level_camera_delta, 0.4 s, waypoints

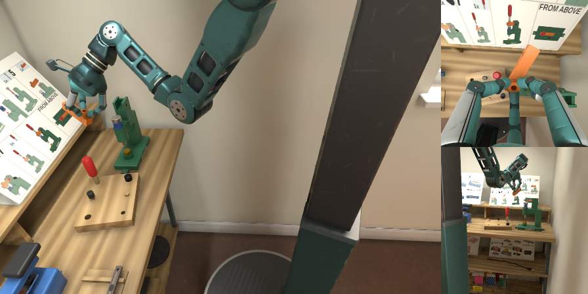R -421 434 698, -45 89 10, 48 15 86, 15, tips 0 -16 151, 12 7 152, -14 8 151. Base. Camera 1543, -3 65 76, 100 4 0

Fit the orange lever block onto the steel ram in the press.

R519485536478551478485t500520489i474484479m526484482 B500500500
